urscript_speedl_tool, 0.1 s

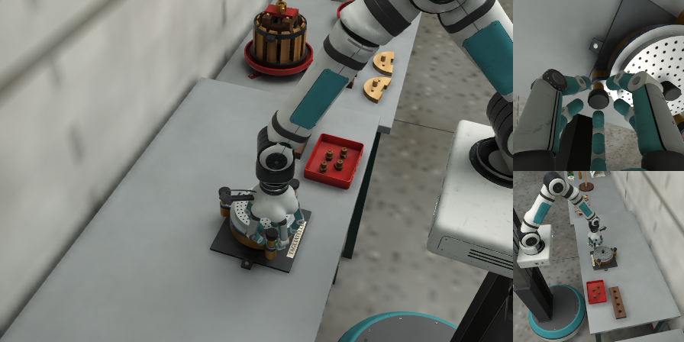R 48 898 737, 1 100 0, 76 -1 65, 46, tips 0 -30 146, 29 -9 147, 18 25 147, -18 25 146, -29 -10 146. Base. Camera 1010, 1 69 72, 100 -2 0

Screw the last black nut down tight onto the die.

speedl(in_tool([0.000, 0.000, 0.000, -0.01, 0.01, -1.93]), a=5)
rq_move(181)
set_thumb([0.000, 0.000, 0.000])
set_index([0.000, 0.000, 0.000])
set_middle([0.000, 0.000, 0.000])
set_ring([0.000, 0.000, 0.000])
set_little([0.000, 0.000, 0.000])
set_base([0.000, 0.000, 0.00])
